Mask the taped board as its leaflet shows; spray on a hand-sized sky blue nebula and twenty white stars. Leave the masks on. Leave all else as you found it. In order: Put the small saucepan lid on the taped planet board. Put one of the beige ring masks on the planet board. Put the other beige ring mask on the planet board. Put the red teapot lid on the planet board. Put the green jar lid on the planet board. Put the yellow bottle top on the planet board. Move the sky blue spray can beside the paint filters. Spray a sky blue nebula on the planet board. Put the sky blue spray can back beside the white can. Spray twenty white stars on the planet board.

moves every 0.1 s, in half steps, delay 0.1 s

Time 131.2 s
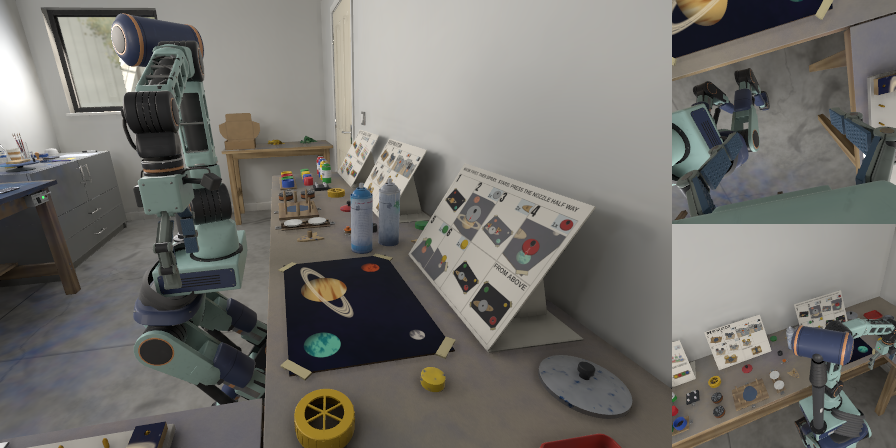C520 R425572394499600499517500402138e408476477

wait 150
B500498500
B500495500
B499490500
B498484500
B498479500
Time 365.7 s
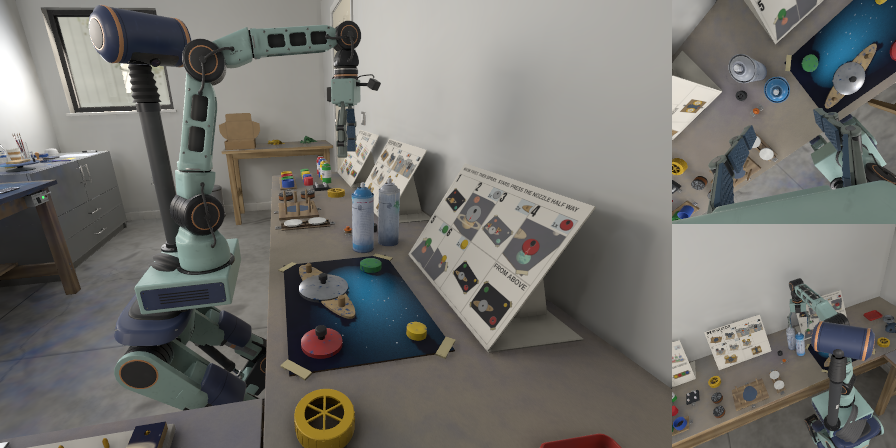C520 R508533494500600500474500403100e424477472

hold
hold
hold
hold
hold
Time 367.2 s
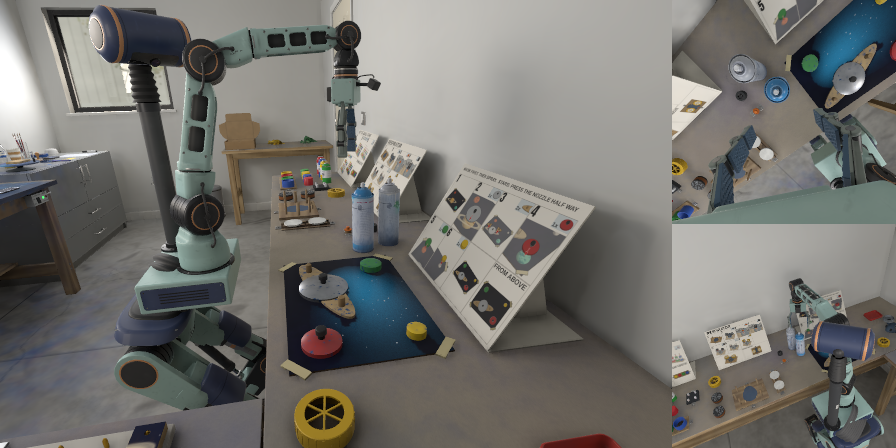C520 R508533494500600500474500403100e424477472

hold
hold
hold
hold
hold
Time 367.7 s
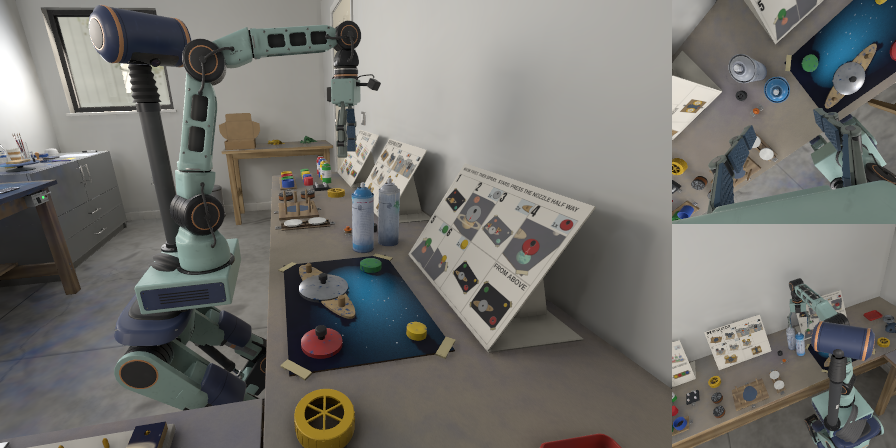C520 R508533494500600500474500403100e424477472

hold
hold
hold
hold
hold
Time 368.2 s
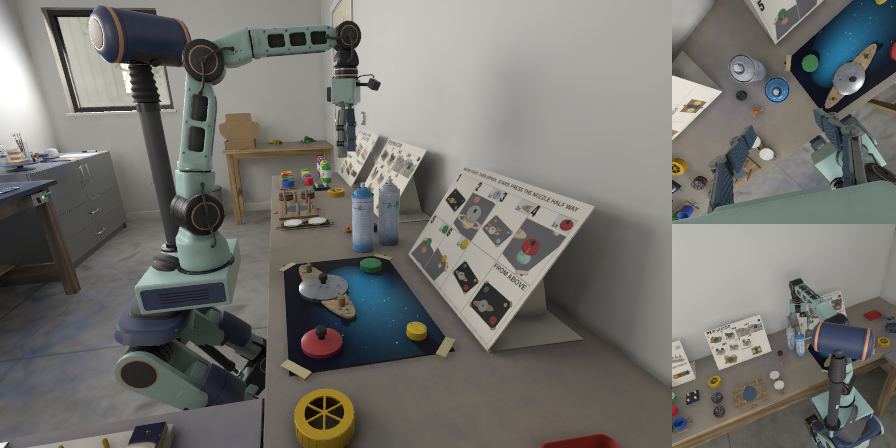C520 R508533494500600500474500403100e424477472

hold
hold
hold
hold
hold
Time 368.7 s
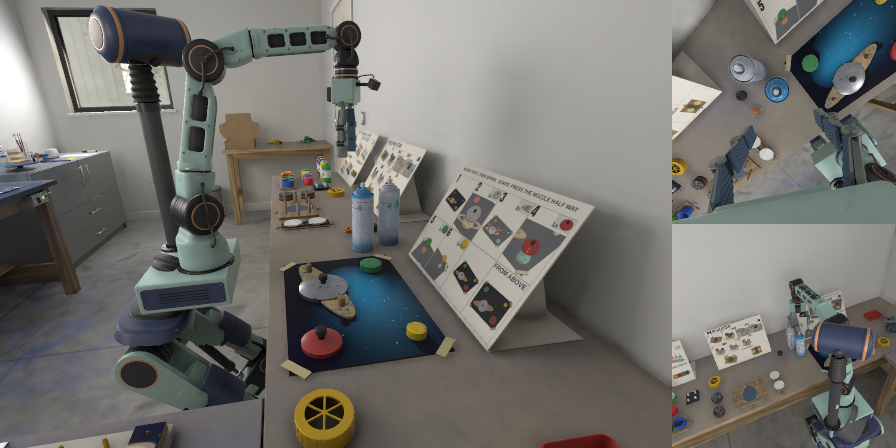C520 R508533494500600500474500403100e424477472

hold
hold
hold
hold
hold
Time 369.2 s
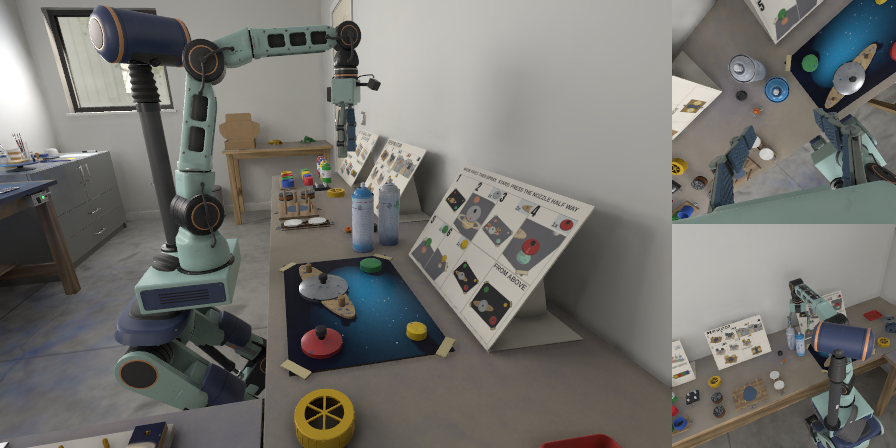C520 R508533494500600500474500403100e424477472

hold
hold
hold
hold
hold
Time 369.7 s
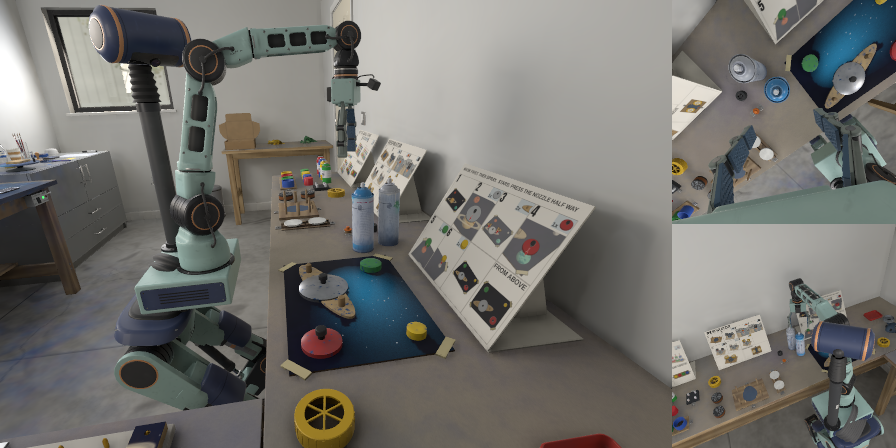C520 R508533494500600500474500403100e424477472

done
